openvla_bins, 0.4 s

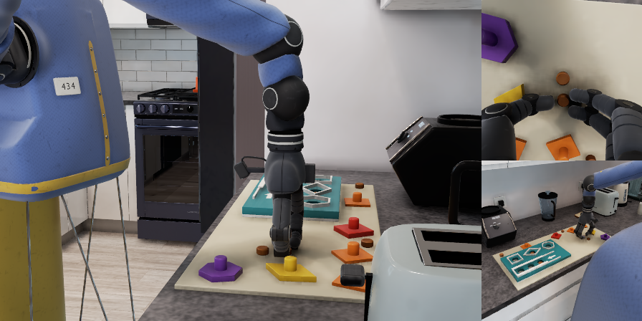R 76 155 1043, 1 98 19, 17 -19 97, 22, tips 0 -23 158, 15 21 160, -15 22 160. Camera 370, 0 -98 -19

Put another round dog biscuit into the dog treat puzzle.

128 128 128 128 128 128 15 128 134 128 128 122 128 128 122 128
